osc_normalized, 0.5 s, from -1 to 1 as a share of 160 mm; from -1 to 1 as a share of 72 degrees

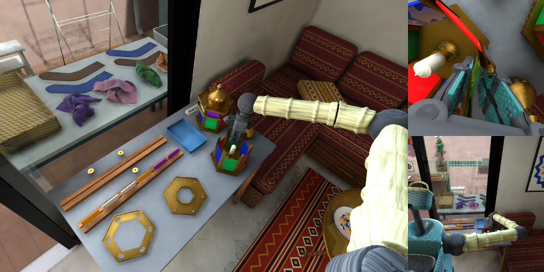R 640 -570 106, -1 0 -100, 60 -80 0, 20. Base. Camera 278 83 948, 42 -48 -77, -63 -76 13

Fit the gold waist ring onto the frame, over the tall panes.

[0.002, 0.003, 0.366, 0.000, 0.000, 0.000, 0.64, 0.000, 0.000, 0.000]
